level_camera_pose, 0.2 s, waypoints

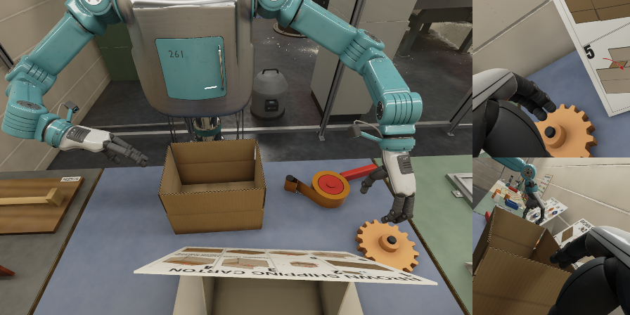R -279 415 405, 48 87 9, 83 -41 -37, 96, tips 15 -12 123, 21 102 125, 4 107 126. L 324 484 314, -14 99 -3, -27 -1 96, 68, tips 15 -5 124, 21 -88 125, 4 -88 125. Base. Camera 616, -2 71 70, 100 2 0
R430604351548587509583459463096t500500500i500500500m500500500 L581621329486599497473499596068t500500500i500500500m500500500 B500500500

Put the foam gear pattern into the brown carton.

R431602352547588498588454487096i500505498m500501500 L588621325500600493470507595068
